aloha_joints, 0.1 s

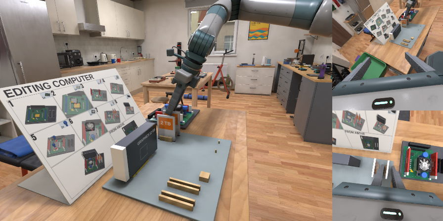R joints 108 30 -123 111 -111 65 101, 663 -175 113, 41 -10 -90, -23 -97 0, 26. L joints 16 94 -6 100 -47 62 -63, 554 482 329, 48 -62 -62, -86 -47 -19, 128. Torso joints 741. Base. Camera 552 478 337, 19 -93 -32, -98 -19 -3
[0.283, 1.640, -0.100, 1.752, -0.828, 1.077, -1.102, 1.00, 1.886, 0.527, -2.147, 1.937, -1.939, 1.131, 1.755, 0.20, 0.741, 0.000, 0.000, 0.000]

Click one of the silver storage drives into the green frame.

[0.286, 1.641, -0.104, 1.752, -0.827, 1.076, -1.103, 1.00, 1.858, 0.523, -2.159, 1.933, -1.975, 1.119, 1.776, 0.20, 0.742, 0.000, 0.000, 0.000]
